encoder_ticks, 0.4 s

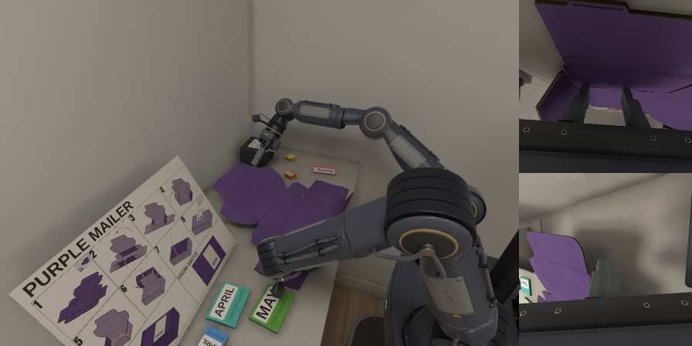R joints 8 58 13 34 8 74 -12, 715 -162 78, 25 61 -75, 18 -79 -59, 0. L joints -3 26 -12 110 42 58 54, 422 100 21, -1 -77 -64, 100 -1 0, 42. Torso joints 351. Base. Camera 261 641 628, 40 -74 -54, -88 -48 0
2139,2710,2201,2438,2142,2888,1916,0,2016,2341,1910,3300,2529,2711,2663,42,351,0,0,2048

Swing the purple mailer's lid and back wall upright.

2138,2713,2201,2434,2141,2890,1916,0,2025,2362,1914,3302,2539,2698,2638,42,350,0,0,2048
